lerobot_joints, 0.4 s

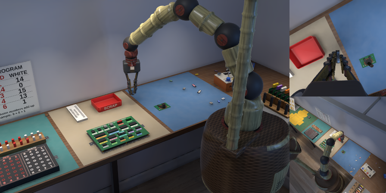R joints -4 30 27 75 0 49 43, 694 48 91, 0 0 -100, -63 -78 0, 14. Torso joints 248. Base. Camera -521 1213 990, 60 -63 -49, -73 -69 -1
{"j1.pos": -4.1, "j2.pos": 29.7, "j3.pos": 26.8, "j4.pos": 74.5, "j5.pos": 0.0, "j6.pos": 48.8, "j7.pos": 42.8, "grip.pos": 11, "t1.pos": 248.3, "forward.pos": 0.0, "left.pos": 0.0, "turn_left.pos": 0.0}

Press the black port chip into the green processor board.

{"j1.pos": -10.7, "j2.pos": 26.0, "j3.pos": 28.6, "j4.pos": 78.8, "j5.pos": 0.0, "j6.pos": 46.2, "j7.pos": 15.3, "grip.pos": 0, "t1.pos": 248.4, "forward.pos": 0.0, "left.pos": 0.0, "turn_left.pos": 0.0}
